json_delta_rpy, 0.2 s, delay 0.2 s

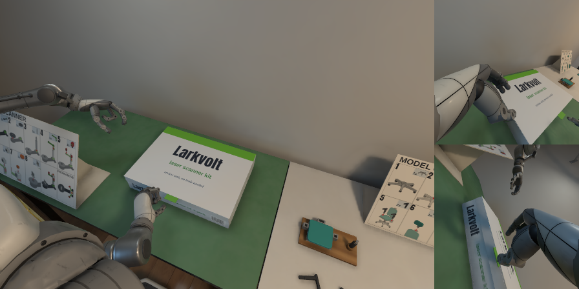R 403 -15 951, 73 -6 -68, 52 70 49, 32, tips 13 18 134, 16 84 135, 7 47 81, -11 44 72. L 560 266 1077, -20 -70 -68, -96 27 0, 50, tips 13 -18 134, 25 -84 135, 7 -84 135, -11 -43 72. Base. Camera 87 -368 1678, 65 27 -72, 40 -92 2

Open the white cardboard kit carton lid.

{"right": {"position": {"x": 12.9, "y": 0.3, "z": -18.1}, "rotation": {"roll": 0.2, "pitch": 0.0, "yaw": 0.0}}}
